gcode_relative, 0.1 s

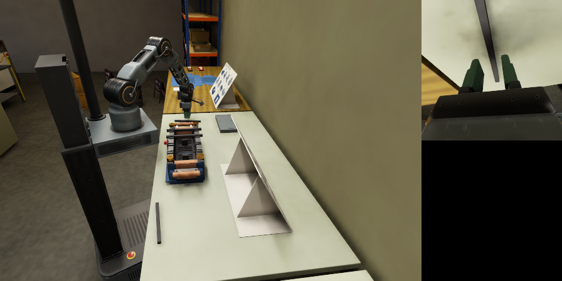R 481 236 51, -1 1 -100, -51 -86 0, 34. Base. Camera -77 -1053 682, 43 74 -51, 87 -49 2

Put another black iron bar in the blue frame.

G91 G1 X-0.4 Y0.0 Z-0.7
